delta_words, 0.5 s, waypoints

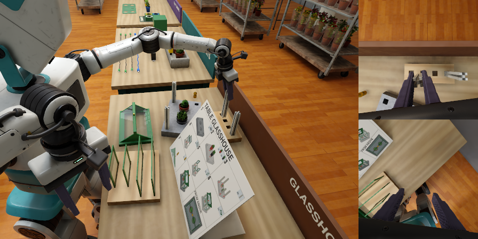R -189 466 260, 0 100 0, -67 0 -74, 72. L 259 591 859, 29 95 10, 33 0 -94, 20. Base. Camera 768, 2 66 75, 100 -3 0

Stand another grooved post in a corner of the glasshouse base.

R right 0 L left 72 up 13 away 68 ccw 33 close 18
